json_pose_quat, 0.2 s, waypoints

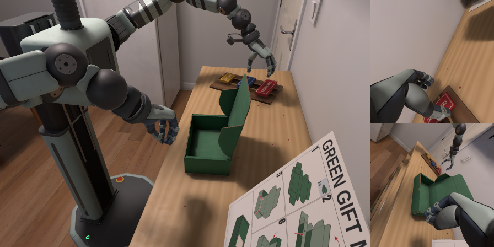R 411 -253 1030, 8 -2 -100, 56 83 3, 0, tips 11 37 103, 19 41 105, 3 43 105, -11 42 102. L 649 215 1005, 1 -1 -100, -92 38 -1, 65, tips 13 -1 105, 18 -78 105, 3 -78 105, -11 -79 102. Base. Camera 572 -661 1399, -20 78 -60, 98 22 -4
{"right": {"position": [0.411, -0.253, 1.030], "rotation": [0.043, 0.291, 0.956, 0.003], "gripper": 0.000, "thumb": [0.011, 0.037, 0.103], "index": [0.019, 0.041, 0.105], "middle": [0.003, 0.043, 0.105], "ring": [-0.011, 0.042, 0.102]}, "left": {"position": [0.649, 0.215, 1.005], "rotation": [0.001, 0.555, -0.832, 0.006], "gripper": 0.065, "thumb": [0.013, -0.001, 0.105], "index": [0.018, -0.078, 0.105], "middle": [0.003, -0.078, 0.105], "ring": [-0.011, -0.079, 0.102]}, "base": [0.000, 0.000, 0.000]}

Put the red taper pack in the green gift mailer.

{"right": {"position": [0.409, -0.256, 1.030], "rotation": [0.043, 0.291, 0.956, 0.005], "thumb": [0.012, 0.039, 0.103], "index": [0.018, 0.041, 0.105]}, "left": {"position": [0.647, 0.211, 1.008], "rotation": [-0.001, 0.554, -0.833, 0.006], "thumb": [0.013, -0.002, 0.105], "middle": [0.003, -0.079, 0.105]}, "base": [0.010, 0.019, -0.001]}
